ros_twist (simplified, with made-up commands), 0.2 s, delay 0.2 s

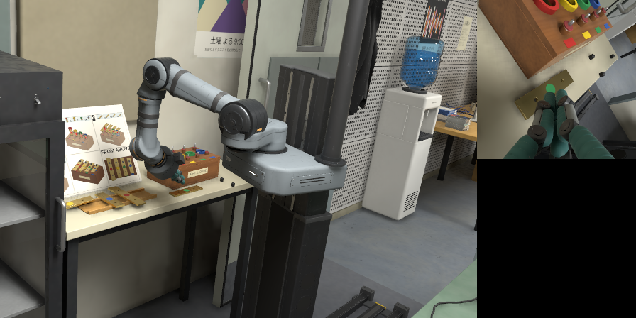R 142 -341 61, -68 -44 -59, -49 -31 81, 3. Base. Camera 944 1162 690, -54 -79 -30, -84 53 12

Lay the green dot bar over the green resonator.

twist: {linear: {x: -0.083, y: -0.045, z: -0.056}, angular: {x: 0.00, y: 0.00, z: 0.00}}
gripper: {position: 0.007}
cmd_vel: {linear: {x: 0.000, y: 0.000}, angular: {z: 0.00}}
